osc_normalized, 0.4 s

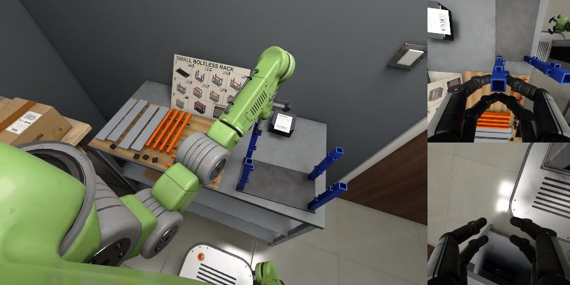R 158 -221 516, -1 -21 -98, -31 93 -19, 40, tips 18 -28 147, 18 28 147, -18 28 147, -18 -28 147. L 572 35 1093, 1 5 -100, -100 -5 -1, 17, tips 18 16 146, 18 -18 146, -18 -5 146, -18 5 146. Base. Head 20 55. Camera 101 24 1624, 54 20 -82, 34 -94 0

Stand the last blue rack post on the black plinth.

[0.000, 0.000, 0.000, 0.000, 0.000, 0.000, 0.37, 0.000, 0.000, 0.000, 0.000, 0.000, 0.000, 0.000, 0.000, 0.000, 0.000, 0.000, 0.000, 0.001, -0.001, -0.015, 0.000, 0.000, 0.000, 0.96, 0.000, 0.000, 0.000, 0.000, 0.000, 0.000, 0.000, 0.000, 0.000, 0.000, 0.000, 0.000, 0.000, 0.000, 0.000, 0.000, 0.000]
